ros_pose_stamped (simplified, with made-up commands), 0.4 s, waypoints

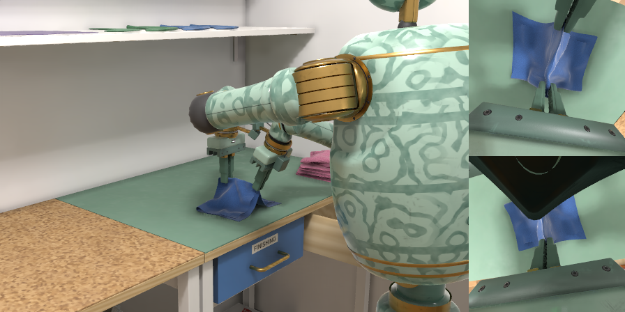R 474 43 876, 42 9 -90, 22 -98 0, 3. L 580 67 876, -1 0 -100, -22 98 0, 9. Base. Camera -604 985 1312, 76 -61 -24, -62 -78 0
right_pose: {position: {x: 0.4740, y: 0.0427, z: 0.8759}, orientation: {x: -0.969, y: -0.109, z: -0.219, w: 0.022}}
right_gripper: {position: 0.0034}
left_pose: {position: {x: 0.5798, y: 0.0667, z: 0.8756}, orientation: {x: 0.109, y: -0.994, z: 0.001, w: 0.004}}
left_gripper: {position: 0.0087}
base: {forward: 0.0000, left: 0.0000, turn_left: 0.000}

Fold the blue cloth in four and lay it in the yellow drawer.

right_pose: {position: {x: 0.4735, y: 0.0427, z: 0.9031}, orientation: {x: -0.970, y: -0.109, z: -0.218, w: 0.022}}
right_gripper: {position: 0.0008}
left_pose: {position: {x: 0.5794, y: 0.0674, z: 0.9029}, orientation: {x: 0.114, y: -0.994, z: 0.001, w: 0.005}}
left_gripper: {position: 0.0046}
